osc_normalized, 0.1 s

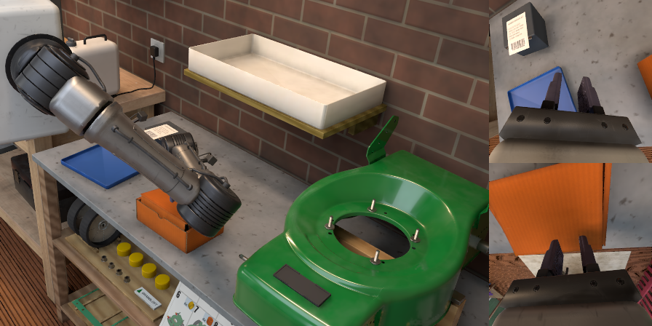R 378 -107 133, 11 10 -99, 27 -96 -6, 30. L 383 207 133, 71 20 -68, -15 -90 -42, 30. Base. Camera -203 -1199 960, 51 71 -49, 83 -55 8

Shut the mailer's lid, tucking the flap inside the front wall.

[-0.027, 0.077, -0.065, -0.044, 0.041, -0.006, 0.36, 0.033, 0.119, -0.008, 0.180, -0.061, -0.091, 0.36, 0.000, 0.000, 0.000]
